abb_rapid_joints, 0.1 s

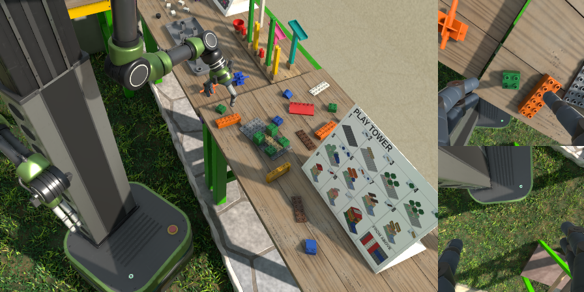R joints 1 -45 112 -1 -107 -1, 72 -222 846, 0 0 -100, 100 0 0, 126, tips 0 -75 146, 12 74 147, -12 74 147. L joints 86 -17 96 41 -79 86, 167 476 834, 0 0 -100, 100 1 0, 86, tips 0 52 145, 12 -50 147, -12 -51 147. Torso joints 788. Base. Camera 823 -417 1942, -37 50 -79, 80 60 0
T_ROB_R: MoveAbsJ [1.4,-44.8,111.8,-0.9,-107.1,-1.4], vmax, fine, tool0;
T_ROB_R: g_MoveTo 126.1;
T_ROB_R: Set_thumb [0.0,-74.9,145.6];
T_ROB_R: Set_index [11.5,73.7,146.7];
T_ROB_R: Set_middle [-11.5,73.7,146.7];
T_ROB_L: MoveAbsJ [86.4,-17.1,95.8,41.0,-78.5,85.8], vmax, fine, tool0;
T_ROB_L: g_MoveTo 85.6;
T_ROB_L: Set_thumb [0.0,52.0,145.3];
T_ROB_L: Set_index [11.5,-50.5,146.5];
T_ROB_L: Set_middle [-11.5,-50.9,146.5];
Set_torso [788.3];
Set_base [0.0,0.0,0.0];

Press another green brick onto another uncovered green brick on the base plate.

T_ROB_R: MoveAbsJ [1.2,-44.8,111.8,-0.8,-107.1,-1.2], vmax, fine, tool0;
T_ROB_R: Set_index [11.5,73.6,146.8];
T_ROB_R: Set_middle [-11.5,73.6,146.7];
T_ROB_L: MoveAbsJ [86.4,-15.4,88.6,41.8,-74.4,82.1], vmax, fine, tool0;
T_ROB_L: g_MoveTo 62.0;
T_ROB_L: Set_thumb [0.0,39.1,145.3];
T_ROB_L: Set_index [11.5,-38.3,146.5];
T_ROB_L: Set_middle [-11.5,-38.7,146.5];
Set_base [0.0,0.1,0.0];
